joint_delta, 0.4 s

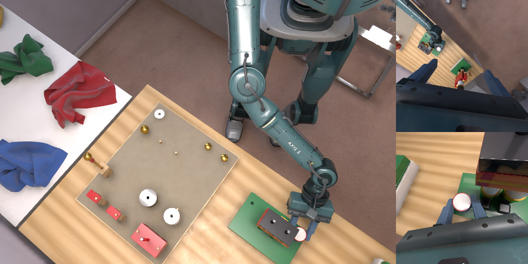R joints 56 -3 -89 47 14 -57 -95, 623 12 823, 70 -9 -71, -13 -99 0, 38. L joints 138 24 -125 65 -47 99 -150, 513 205 1315, 0 0 -100, 0 100 0, 110. Torso joints 478. Base. Camera 685 -266 1767, -34 -4 -94, -10 99 0

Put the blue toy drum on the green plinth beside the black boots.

R495493498484496510503490 B500500500
